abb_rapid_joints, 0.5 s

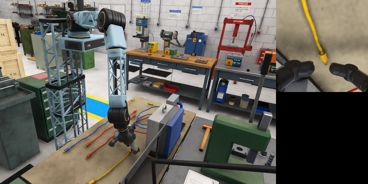R joints 34 82 -11 75 -129 -42 -49, 639 -384 37, 13 34 -93, -85 52 7, 25, tips 0 -25 158, 30 123 158, 0 23 160, -30 124 157. Torso joints 876. Base. Camera 925 -1160 746, -29 87 -40, 94 34 5
MoveAbsJ [34.0,81.8,-11.1,75.4,-128.6,-41.8,-48.6], vmax, fine, tool0;
g_MoveTo 25.3;
Set_thumb [0.0,-25.3,157.6];
Set_index [30.3,123.3,158.3];
Set_middle [0.0,23.3,160.2];
Set_ring [-30.3,124.4,157.0];
Set_torso [876.1];
Set_base [0.0,0.0,0.0];

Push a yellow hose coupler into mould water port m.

MoveAbsJ [34.5,84.0,-10.3,73.9,-129.4,-40.7,-49.7], vmax, fine, tool0;
g_MoveTo 23.4;
Set_thumb [0.0,-24.3,157.6];
Set_index [30.3,125.1,157.0];
Set_middle [0.0,22.4,160.2];
Set_ring [-30.3,123.8,157.0];
Set_torso [874.5];
Set_base [0.1,0.0,0.0];
